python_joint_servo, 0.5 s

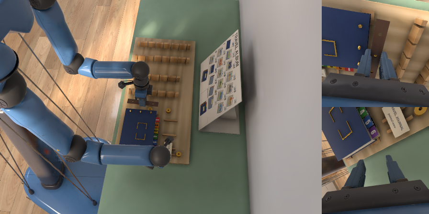R joints 5 15 85 24 -113 116, 479 -168 89, -21 39 -90, 88 -33 -35, 48. L joints -15 2 106 0 -108 9, 431 122 92, 0 1 -100, 10 99 1, 23. Torso joints 751. Base. Camera 545 -805 1399, -2 57 -82, 100 4 0
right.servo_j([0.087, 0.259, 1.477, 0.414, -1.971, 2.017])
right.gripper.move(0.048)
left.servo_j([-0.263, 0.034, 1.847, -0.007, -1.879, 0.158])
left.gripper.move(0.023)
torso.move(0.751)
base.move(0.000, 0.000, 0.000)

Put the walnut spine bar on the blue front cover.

right.servo_j([-0.015, 0.240, 1.603, 0.059, -1.886, 1.706])
left.servo_j([-0.271, 0.021, 1.861, -0.007, -1.880, 0.202])
left.gripper.move(0.000)
